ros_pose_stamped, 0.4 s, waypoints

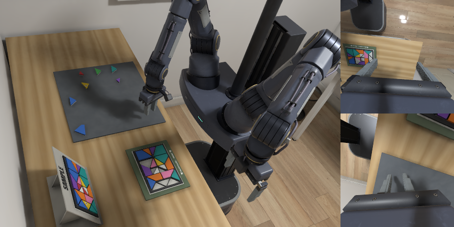R 364 -61 49, 0 0 -100, 93 38 1, 30. L 330 461 273, 0 0 -100, 0 100 0, 110. Base. Camera 825 749 1000, -40 -57 -71, -89 42 16
right_pose: {position: {x: 0.3638, y: -0.0606, z: 0.0492}, orientation: {x: 0.559, y: 0.829, z: 0.003, w: 0.001}}
right_gripper: {position: 0.0299}
left_pose: {position: {x: 0.3296, y: 0.4613, z: 0.2726}, orientation: {x: 0.000, y: -1.000, z: 0.001, w: 0.001}}
left_gripper: {position: 0.1100}
base: {forward: 0.0000, left: 0.0000, turn_left: 0.000}

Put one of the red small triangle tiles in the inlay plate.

right_pose: {position: {x: 0.3421, y: -0.1468, z: 0.0361}, orientation: {x: 0.583, y: 0.812, z: 0.000, w: -0.001}}
left_pose: {position: {x: 0.3297, y: 0.4611, z: 0.2727}, orientation: {x: 0.000, y: -1.000, z: 0.000, w: 0.001}}
base: {forward: -0.0001, left: 0.0000, turn_left: 0.001}
